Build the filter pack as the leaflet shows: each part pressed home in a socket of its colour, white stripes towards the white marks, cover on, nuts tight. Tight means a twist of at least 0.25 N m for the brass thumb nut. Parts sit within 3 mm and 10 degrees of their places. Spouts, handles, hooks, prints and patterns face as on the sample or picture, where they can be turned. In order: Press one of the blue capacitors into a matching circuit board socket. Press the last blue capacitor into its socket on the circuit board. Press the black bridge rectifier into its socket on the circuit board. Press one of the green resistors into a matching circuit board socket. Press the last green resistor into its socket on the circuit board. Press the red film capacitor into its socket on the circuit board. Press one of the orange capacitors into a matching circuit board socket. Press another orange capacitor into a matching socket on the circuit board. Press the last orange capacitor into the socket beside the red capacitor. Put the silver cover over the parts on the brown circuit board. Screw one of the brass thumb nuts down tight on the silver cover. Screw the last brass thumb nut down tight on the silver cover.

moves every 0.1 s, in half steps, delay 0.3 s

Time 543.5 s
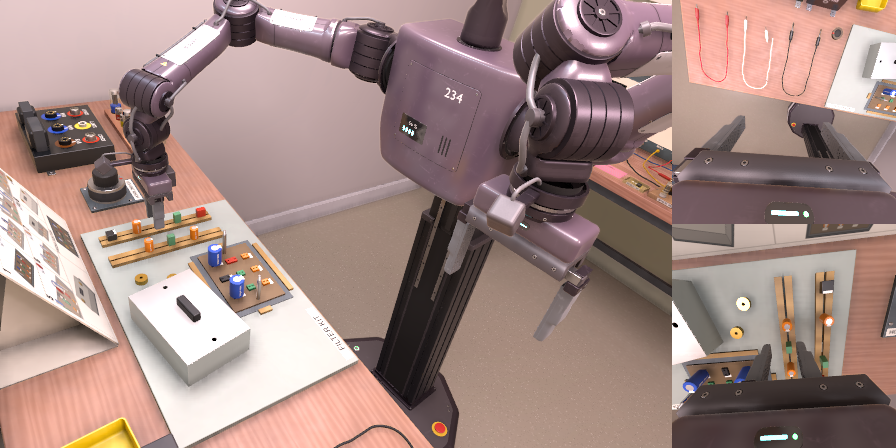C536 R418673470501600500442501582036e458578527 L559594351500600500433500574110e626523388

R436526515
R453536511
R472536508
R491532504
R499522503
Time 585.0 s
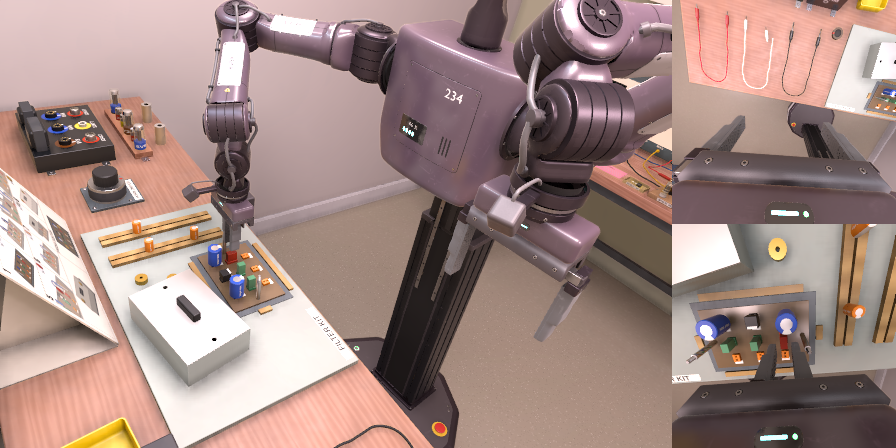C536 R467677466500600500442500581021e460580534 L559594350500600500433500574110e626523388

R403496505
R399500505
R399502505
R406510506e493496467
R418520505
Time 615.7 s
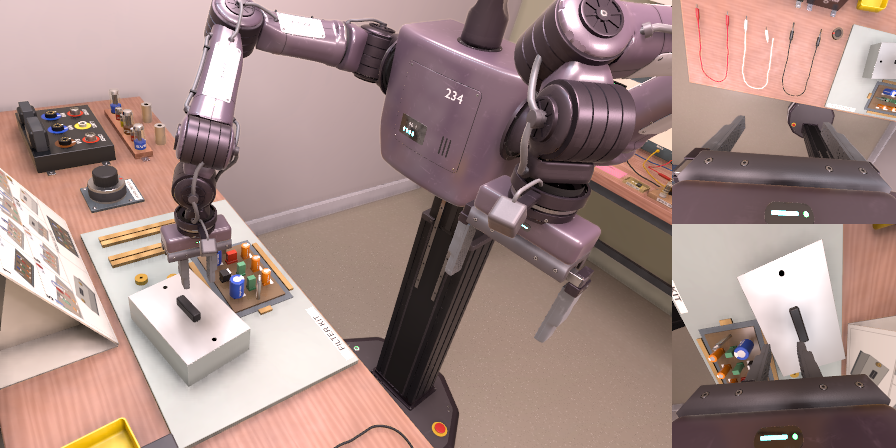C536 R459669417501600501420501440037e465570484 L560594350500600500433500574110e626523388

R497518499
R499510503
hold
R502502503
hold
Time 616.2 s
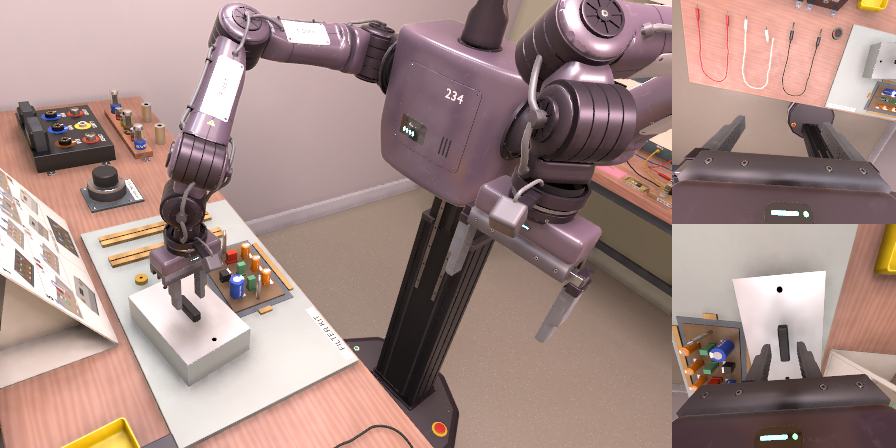C536 R457673412500600500431500428037e468572480 L560594350500600500433500574110e626523388

hold
R499498503
hold
R500502504
R500508504
R499516506
R498522504
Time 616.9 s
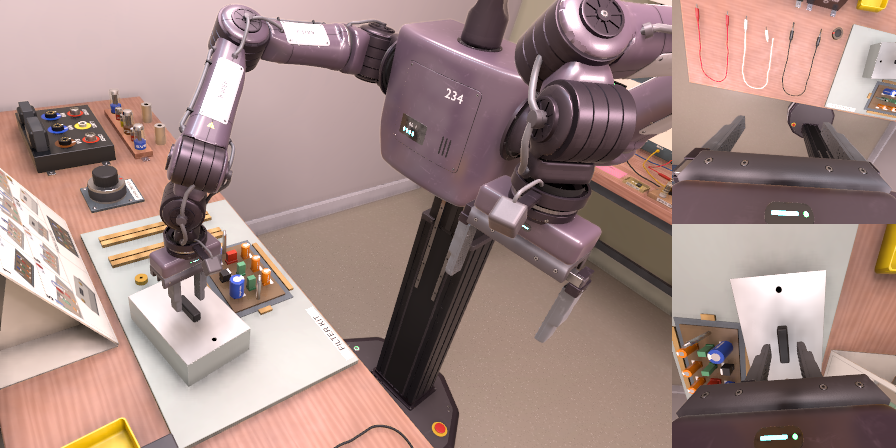C536 R457673412500600500431500428037e467572480 L560594350500600500433500574110e626523388

R500522504
R500514504500502500500
R499504503
R501500502500500500500
hold
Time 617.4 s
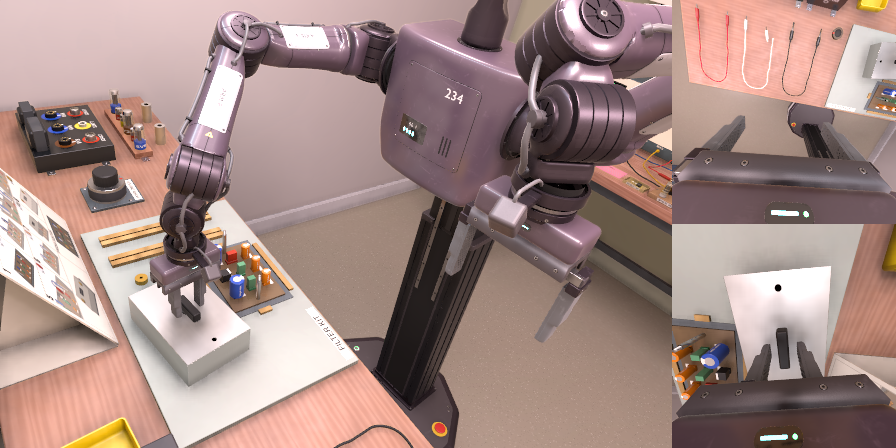C536 R457679413500600500430500428037e468576479 L560594350500600500433500574110e626523388

hold
R500498504500500500464
hold
hold
hold
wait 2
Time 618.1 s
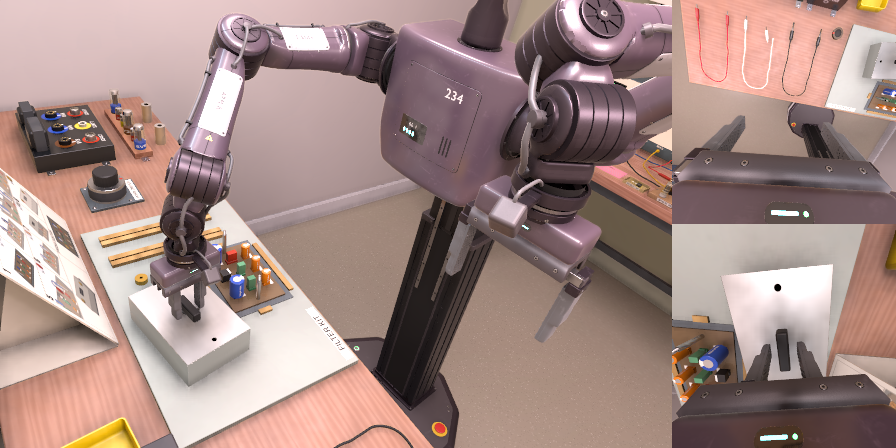C536 R457679412500600501430500428031e468576479 L560594350500600500433500574110e626523388

hold
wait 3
R501490502
R501478502
R500458504
R503442512
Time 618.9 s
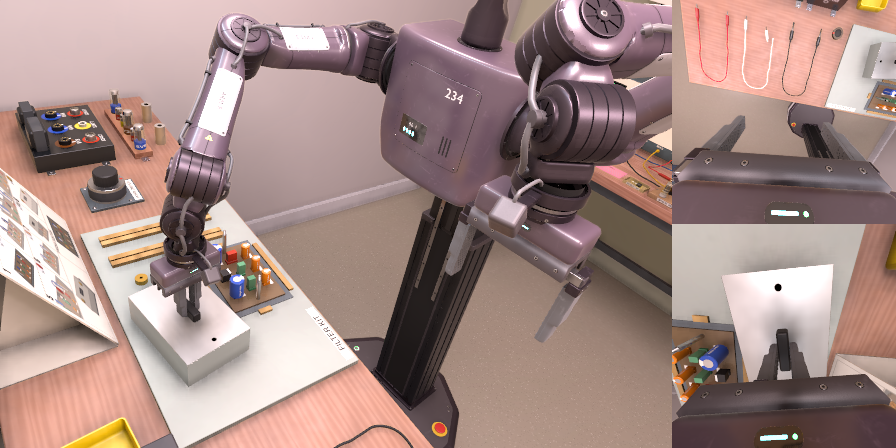C536 R457679413500600501430501428016e468575479 L559594350500600500433500574110e626523388

R510426527500502500500
R518422543500506500500
R526432562500508500500
R532450579500508500500
R535468587499510498500e483480580
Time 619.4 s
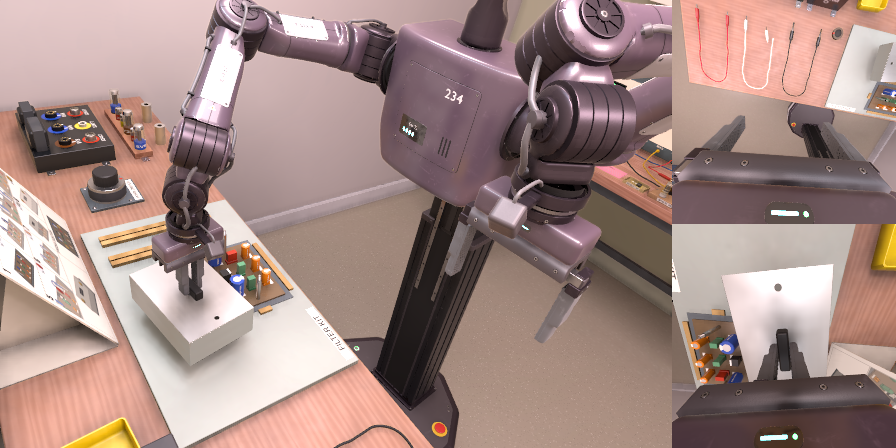C536 R459663417500600500429500430016e465566487 L560594350500600500433500574110e626523388

R537480591499510498500e487488580
R538490592502510499500e490494578
R537494588502510499500e498486570
R534498578500510500500e503484560
R528500565500508500500
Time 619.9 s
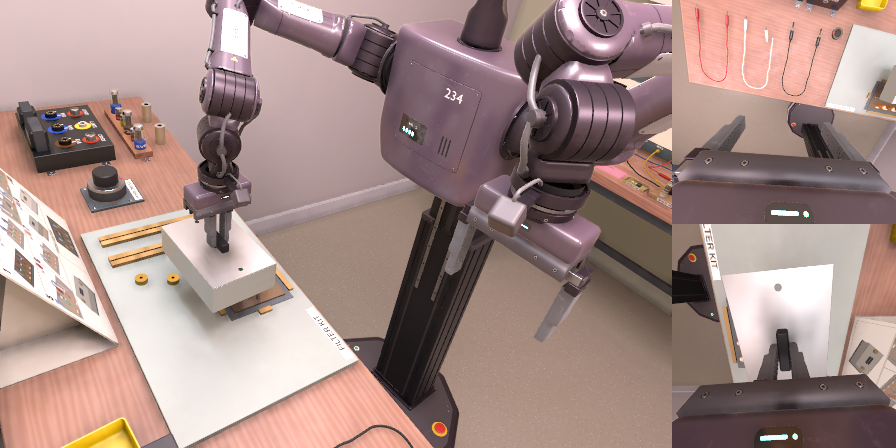C536 R469655443500600500422500437016e460562510 L559594350500600500433500574110e626523388

R519506545
R511512528502502499500
R506512513
R503508505
hold
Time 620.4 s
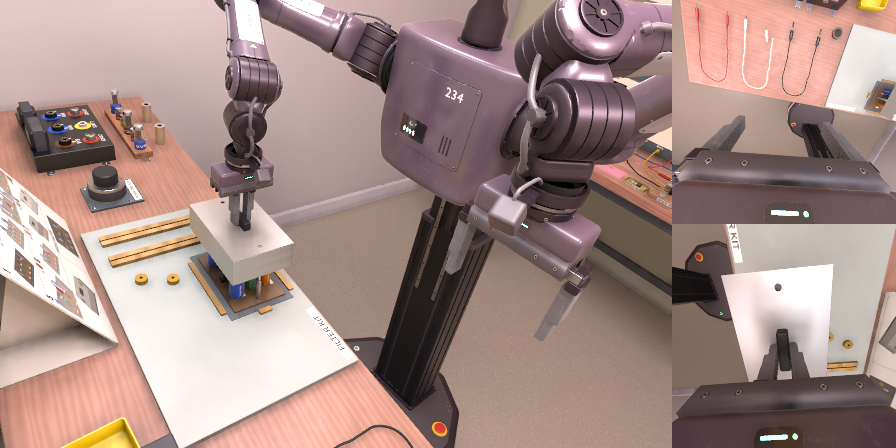C536 R474656455500600500419500441016e460561523 L559594351500600500433500574110e626523388

hold
hold
hold
hold
hold
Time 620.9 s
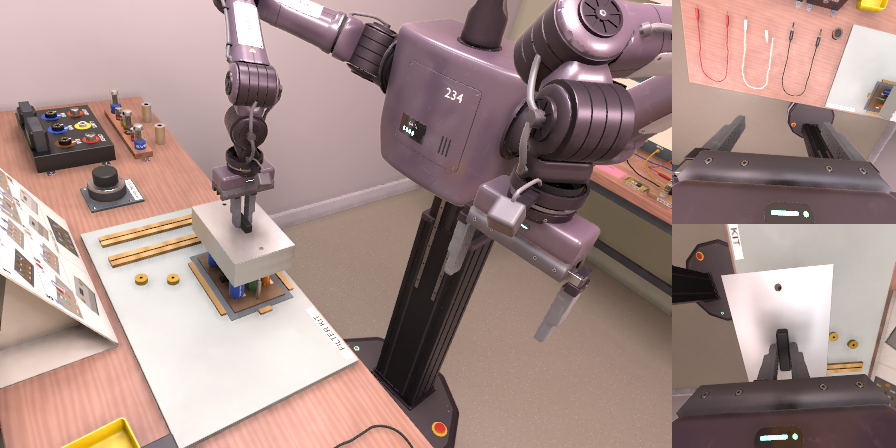C536 R474658456500600500419500442016e460562523 L559594350500600500433500574110e626523388

hold
R501498502
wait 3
R503504501
R503514501500502500500
R503530501
R502544499
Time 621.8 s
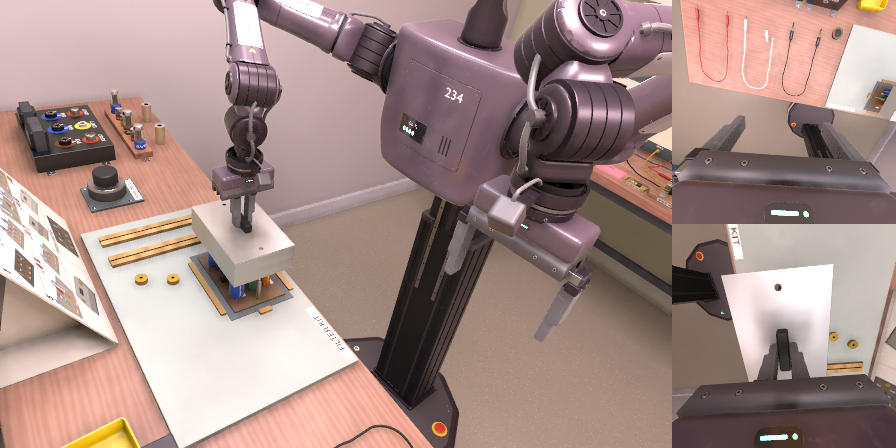C536 R474659456500600500419500442016e460562522 L559594350500600500433500574110e626523388

R501550502
R501548502e495520484
R501536502e497510485
R501522502e498510489
R501514502e497516495
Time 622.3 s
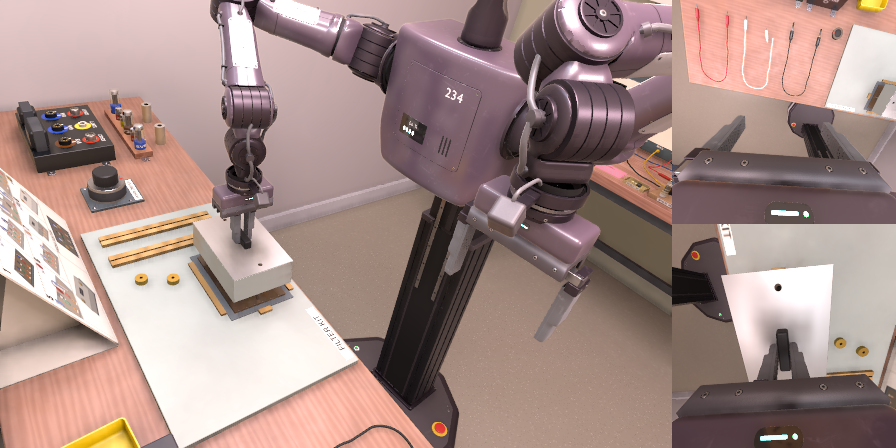C536 R474672455500600501418501442016e459567519 L559594350500600500433500574110e626523388

R503514501e497518495
R501514502e498516497
R501512502e497518499
R501508502
R502504503
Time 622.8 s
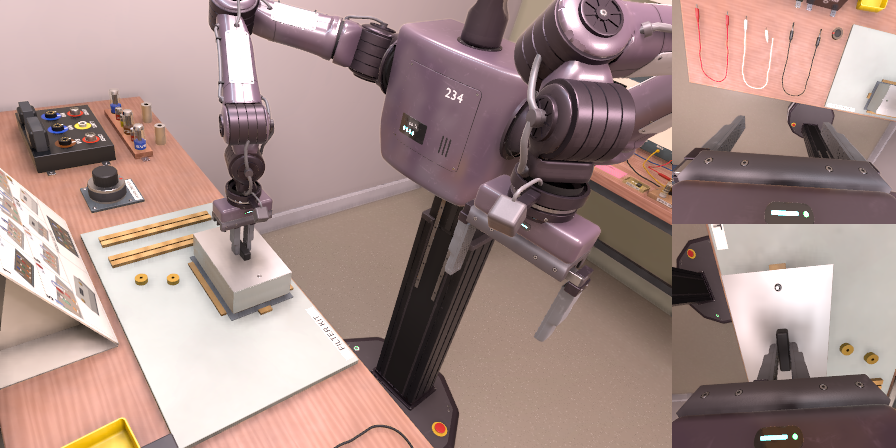C536 R474677455500600501418500442016e458571518 L559594350500600500433500574110e626523388

hold
hold
R501502502500500500515
hold
hold
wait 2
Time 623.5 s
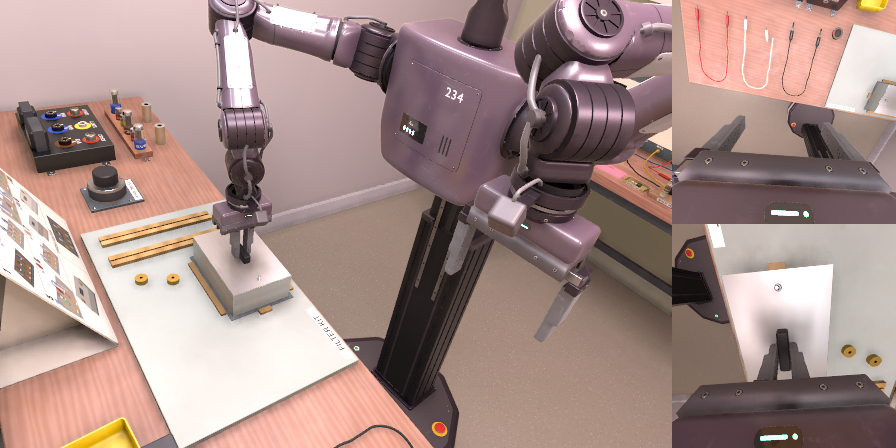C536 R474678455500600500418500442016e458573518 L560594350500600500433500574110e626523388

hold
hold
hold
R502490503
R501478502
